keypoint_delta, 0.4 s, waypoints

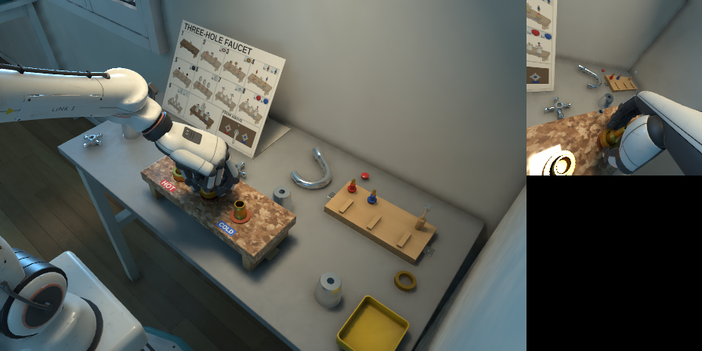R -133 657 638, 0 100 0, 100 0 -5, 36, tips 21 37 177, 34 95 177, 9 94 178, -15 61 80, -31 59 73. Base. Camera 777, 0 70 71, 100 1 0

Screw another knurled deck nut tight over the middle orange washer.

R500504500514500499486500501t501512498i499495500m500494498r500501500l501500500 B500500500
